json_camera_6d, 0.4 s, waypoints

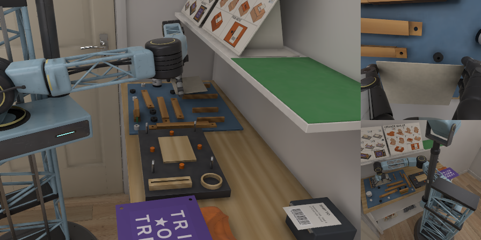R -15 -166 1561, 8 87 48, -16 -47 87, 152, tips 0 -111 164, 30 103 169, 0 110 166, -30 109 166. Base. Camera 621, 4 -89 -45
{"arm": {"position": [-0.015, -0.166, 1.561], "rotation": [-0.983, 0.151, -0.105, -0.164, -0.466, 0.870], "gripper": 0.152, "thumb": [0.000, -0.111, 0.164], "index": [0.030, 0.103, 0.169], "middle": [0.000, 0.110, 0.166], "ring": [-0.030, 0.109, 0.166]}, "base": [0.000, 0.000, 0.000]}

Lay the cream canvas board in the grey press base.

{"arm": {"position": [-0.027, -0.127, 1.447], "rotation": [-0.986, 0.043, -0.161, -0.162, -0.463, 0.871], "gripper": 0.152, "thumb": [0.000, -0.104, 0.168], "index": [0.030, 0.103, 0.169], "middle": [0.000, 0.102, 0.170], "ring": [-0.030, 0.103, 0.169]}, "base": [0.000, 0.000, 0.000]}
